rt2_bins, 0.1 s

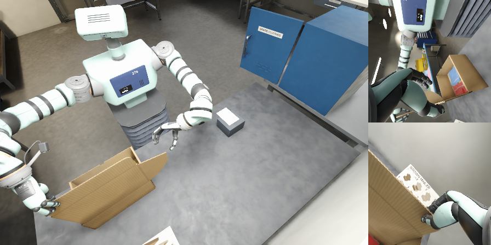R 550 -409 397, 0 0 -100, 100 0 0, 0, tips 13 33 104, 18 42 106, 5 43 105. L 511 -43 313, 28 -61 -74, 86 51 -9, 51, tips 13 -8 104, 18 -72 106, 3 -71 105. Base. Camera 884 -138 925, -54 28 -79, 54 84 -7

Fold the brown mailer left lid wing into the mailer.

0 128 128 128 128 128 128 255 128 128 128 128 128 128 128 128 128 130 124 123 128 128 128 128 127 133 128 128 126 128 128 129 128 128 128 128
